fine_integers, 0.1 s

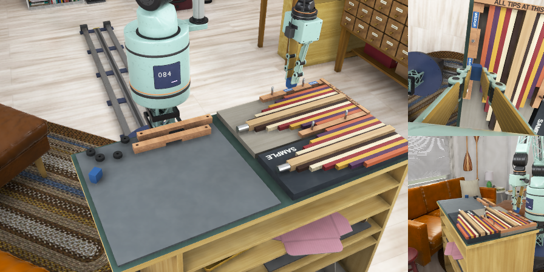R 529 389 115, 0 -4 -100, 100 9 0, 24. Camera 1735 -456 927, -74 29 -61, 37 93 0
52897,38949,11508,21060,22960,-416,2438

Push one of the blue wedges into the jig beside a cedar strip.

52872,39389,10008,21354,23038,-107,1422
